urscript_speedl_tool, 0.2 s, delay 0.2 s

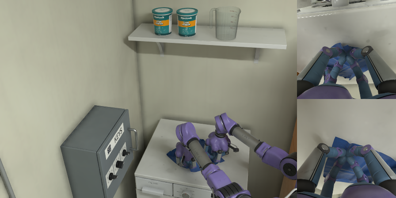R 304 1223 1365, -11 99 11, -99 -11 -4, 4, tips 0 -14 171, 10 -1 170, 0 10 170, -10 -1 170. L 155 1194 1298, 9 97 22, -92 17 -36, 5, tips 0 14 176, 12 -1 174, 0 -11 175, -10 1 174. Camera 2087, -3 51 86, 100 6 0

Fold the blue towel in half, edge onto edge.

speedl(in_tool([0.005, -0.001, 0.004, 0.00, 0.00, 0.00]), a=5) # right
rq_move(247) # right
set_thumb([0.000, -0.056, 0.049]) # right
set_index([0.102, -0.002, 0.078]) # right
set_middle([0.000, 0.104, 0.079]) # right
set_ring([-0.102, -0.002, 0.077]) # right
speedl(in_tool([0.005, 0.000, -0.001, 0.00, 0.00, 0.00]), a=5) # left
rq_move(255) # left
set_thumb([0.000, 0.000, 0.000]) # left
set_index([0.000, 0.000, 0.000]) # left
set_middle([0.000, 0.000, 0.000]) # left
set_ring([0.000, 0.000, 0.000]) # left
